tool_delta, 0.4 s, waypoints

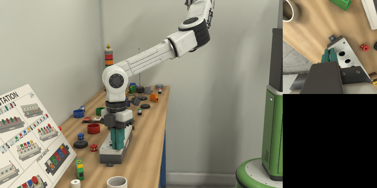R -87 394 924, 0 100 0, -83 0 55, 8. Base. Camera 459, -1 23 97, 100 3 0

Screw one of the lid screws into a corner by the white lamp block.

R499501499500500551515 B500500500
